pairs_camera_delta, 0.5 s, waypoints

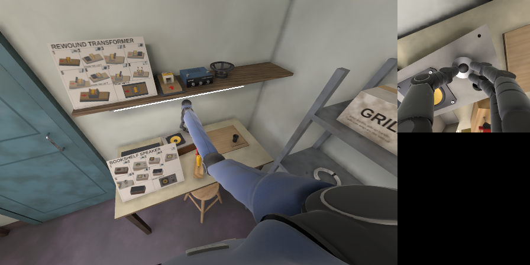R -89 -18 1222, 0 71 71, 100 2 -2, 22, tips 0 -22 176, 15 22 178, -15 22 177. Base. Head -20 44. Camera 1754, 0 -71 -70

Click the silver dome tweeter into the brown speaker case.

position x=+0 y=+6 z=+7 rotation rx=-0.1 ry=-0.1 rz=+0.0 grip=-16 thumb thumb_x=+0 thumb_y=+8 thumb_z=-3 index index_x=+0 index_y=-6 index_z=-2 middle middle_x=+0 middle_y=-6 middle_z=-2 | base forward=+0 left=+0 turn_left=+0.0
